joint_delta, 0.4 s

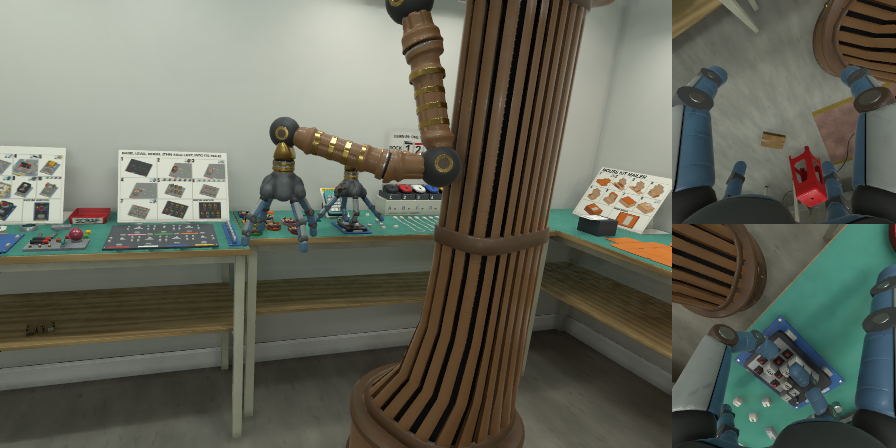R joints 1 11 -32 83 10 -95 51, 529 4 816, -9 4 -100, 94 -33 -10, 29, tips 0 -24 163, 143 0 160, 0 24 162, -144 0 159. L joints 11 -25 41 124 17 -104 45, 199 538 915, 0 0 -100, 0 -100 0, 195, tips 0 110 179, 110 0 179, 0 -110 179, -110 0 179. Torso joints 581. Base. Camera -855 1211 1276, 75 -62 -25, -62 -78 7

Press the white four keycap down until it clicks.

R519504472486507514505501t500500500i503500498m500501501r498500498 L500501500500500500500500 B500500500
